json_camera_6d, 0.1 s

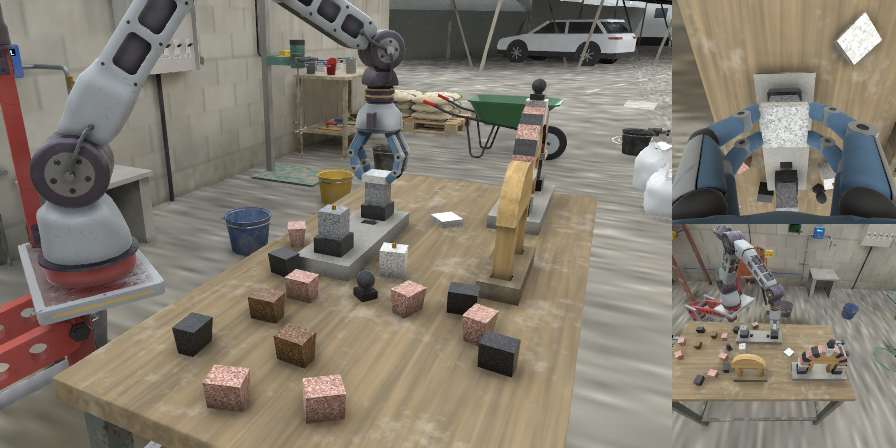R 91 -110 1139, 1 93 35, 90 15 -42, 47, tips 18 -31 146, 18 32 146, -18 32 146, -18 -31 146. Base. Camera 423, 0 -94 -35
{"arm": {"position": [0.091, -0.110, 1.139], "rotation": [0.446, -0.321, 0.836, 0.895, 0.151, -0.419], "gripper": 0.047, "thumb": [0.018, -0.031, 0.146], "index": [0.018, 0.032, 0.146], "middle": [-0.018, 0.032, 0.146], "ring": [-0.018, -0.031, 0.146]}, "base": [0.000, 0.000, 0.000]}

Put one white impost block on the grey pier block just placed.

{"arm": {"position": [0.091, -0.107, 1.140], "rotation": [0.446, -0.322, 0.835, 0.895, 0.151, -0.420], "gripper": 0.032, "thumb": [0.018, 0.000, 0.133], "index": [0.018, -0.011, 0.126], "middle": [-0.018, -0.011, 0.126], "ring": [-0.018, 0.012, 0.126]}, "base": [0.000, 0.000, 0.000]}
